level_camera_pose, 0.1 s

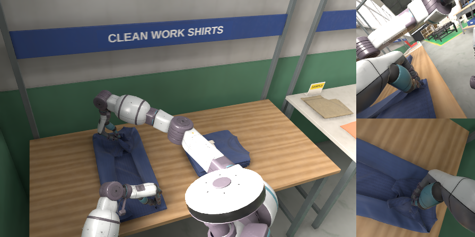R -266 1174 1277, 64 76 10, -75 65 -14, 0, tips 22 50 154, 30 66 155, 6 62 154. L -13 1205 868, 41 89 19, -82 45 -37, 0, tips 21 -47 153, 29 -65 156, 5 -60 153. Base. Camera 1262, 5 62 78, 100 -8 0
R433793569564576510425565486000t500500500i500500500m500500500 L497801467541589519418545463000t500500500i500500500m500500500 B500500500

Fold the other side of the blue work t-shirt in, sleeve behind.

R433794569564576510425564486000t504533485i498478490m501491495 L497802467541589518419545463000t505469487i499523489m501506496
